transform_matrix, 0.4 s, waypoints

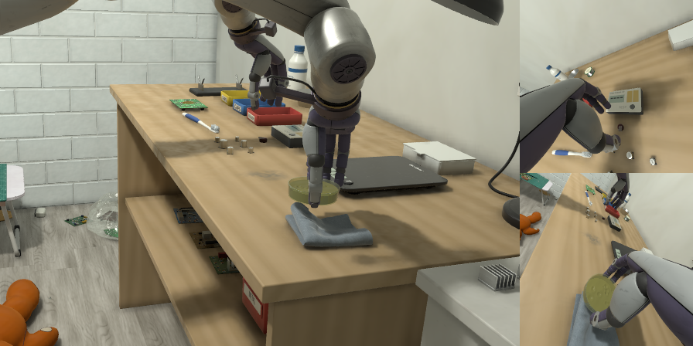R 671 -125 60, 0 0 -100, 45 89 0, 72, tips 16 8 137, 27 97 138, 5 96 138, -15 92 134. L 738 321 95, -1 -2 -100, -81 -59 2, 55, tips 17 -16 137, 26 -87 138, 6 -87 138, -15 -88 134. Camera 291 -954 368, 31 90 -31, 95 -31 6
right matrix: -0.894 0.449 -0.003 0.671 0.449 0.894 0.003 -0.125 0.004 0.001 -1.000 0.060; gripper: 0.072; thumb: 0.016 0.008 0.137; index: 0.027 0.097 0.138; middle: 0.005 0.096 0.138; ring: -0.015 0.092 0.134
left matrix: 0.586 -0.810 -0.014 0.738 -0.810 -0.586 -0.015 0.321 0.004 0.020 -1.000 0.095; gripper: 0.055; thumb: 0.017 -0.016 0.137; index: 0.026 -0.087 0.138; middle: 0.006 -0.087 0.138; ring: -0.015 -0.088 0.134

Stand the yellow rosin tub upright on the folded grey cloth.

right matrix: -0.893 0.449 0.004 0.680 0.449 0.893 -0.003 -0.165 -0.005 -0.001 -1.000 0.050; gripper: 0.058; thumb: 0.016 0.016 0.137; index: 0.026 0.091 0.138; middle: 0.005 0.092 0.138; ring: -0.015 0.091 0.134
left middle: 0.005 -0.087 0.138; ring: -0.015 -0.087 0.134
